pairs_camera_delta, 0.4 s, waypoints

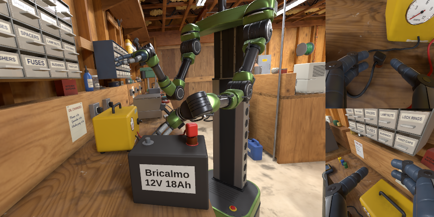R -188 -209 706, -68 44 -59, -71 -21 67, 42, tips 0 -30 145, 12 29 146, -12 29 147. L -36 118 643, -74 65 17, 5 -20 98, 40, tips 0 29 146, 12 -28 147, -12 -28 147. Camera 1194, -7 -98 -19

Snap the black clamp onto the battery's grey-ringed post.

R: position x=+0 y=+0 z=+0 grip=-1 thumb thumb_x=+0 thumb_y=+0 thumb_z=+0 index index_x=+0 index_y=+0 index_z=+0 middle middle_x=+0 middle_y=+0 middle_z=+0 | L: position x=-21 y=+34 z=+8 rotation rx=-0.1 ry=+0.0 rz=-0.1 grip=-10 thumb thumb_x=+0 thumb_y=-5 thumb_z=+0 index index_x=+0 index_y=+5 index_z=+0 middle middle_x=+0 middle_y=+5 middle_z=+0
